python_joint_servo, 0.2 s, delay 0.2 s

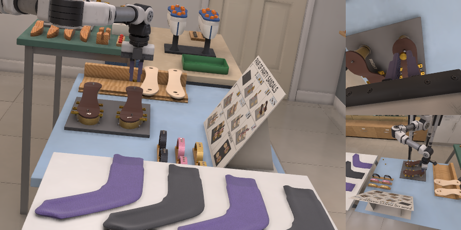R joints 51 94 -95 111 -87 84 -30, 702 37 124, 0 1 -100, 100 0 0, 15. Torso joints 599. Base. Camera 703 -1860 687, 7 94 -34, 99 -3 12
arm.servo_j([0.890, 1.646, -1.655, 1.943, -1.526, 1.460, -0.518])
arm.gripper.move(0.015)
torso.move(0.599)
base.move(0.000, 0.000, 0.000)

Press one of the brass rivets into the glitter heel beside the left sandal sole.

arm.servo_j([0.889, 1.621, -1.673, 1.942, -1.561, 1.453, -0.517])
arm.gripper.move(0.007)
torso.move(0.601)
